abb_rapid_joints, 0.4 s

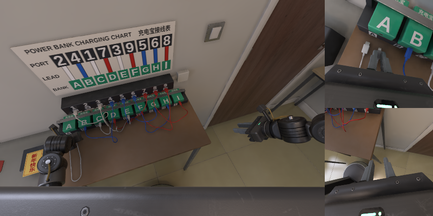R joints 60 77 -99 121 -21 -17 71, 421 -350 163, 43 40 -81, 68 -73 0, 27. L joints -11 10 20 103 -11 -64 27, 422 473 24, 46 26 -85, 50 -87 0, 11. Torso joints 937. Base. Head 0 56. Camera 121 0 771, 56 0 -83, 0 -100 0
T_ROB_R: MoveAbsJ [59.7,77.0,-99.0,121.3,-21.1,-16.9,70.8], vmax, fine, tool0;
T_ROB_R: g_MoveTo 27.3;
T_ROB_L: MoveAbsJ [-10.9,9.8,20.1,103.1,-11.3,-64.3,26.5], vmax, fine, tool0;
T_ROB_L: g_MoveTo 10.7;
Set_torso [937.1];
Set_base [0.0,0.0,0.0];
Set_head [0.1,56.0];

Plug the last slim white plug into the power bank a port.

T_ROB_R: MoveAbsJ [59.7,76.9,-98.9,121.3,-21.2,-16.9,70.8], vmax, fine, tool0;
T_ROB_L: MoveAbsJ [-4.9,6.4,37.6,103.5,-42.6,-66.8,30.6], vmax, fine, tool0;
T_ROB_L: g_MoveTo 0.0;
